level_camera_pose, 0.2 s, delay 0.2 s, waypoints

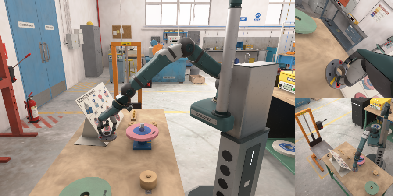R -202 452 832, -1 100 -1, -96 -1 -28, 23, tips 15 22 124, 16 74 125, 6 45 63. Base. Camera 572, 0 31 95, 100 0 0
R450613458499600499404499472023t500500500i500500500m500500500 B500500500

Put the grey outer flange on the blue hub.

R473602469499600500405499470007t502524494i503476494m500500501 B500500499
